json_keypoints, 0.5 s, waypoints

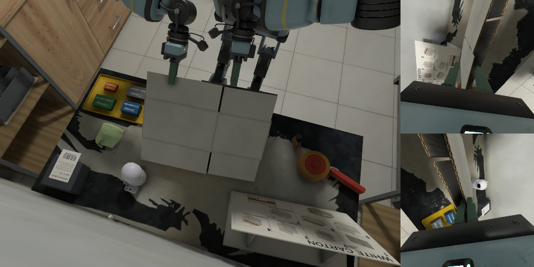R 503 -110 1026, 66 8 -75, 73 17 66, 3. L 438 81 1056, 61 15 -77, -74 -24 -63, 36. Base. Camera 901 201 1727, -35 -19 -92, -43 90 -2
{"right": {"points": [423.8, -119.5, 1115.4, 494.9, -111.6, 1018.4, 511.4, -107.9, 1033.5]}, "left": {"points": [364.1, 62.9, 1149.4, 417.2, 73.8, 1038.7, 458.6, 87.5, 1074.2]}, "base": [0.0, 0.0, 0.000]}

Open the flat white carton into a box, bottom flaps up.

{"right": {"points": [423.9, -119.3, 1115.3, 496.1, -110.7, 1019.4, 510.9, -107.4, 1033.0]}, "left": {"points": [397.5, 73.4, 1128.1, 438.4, 81.7, 1012.1, 483.2, 96.5, 1042.7]}, "base": [0.0, 0.1, 0.000]}
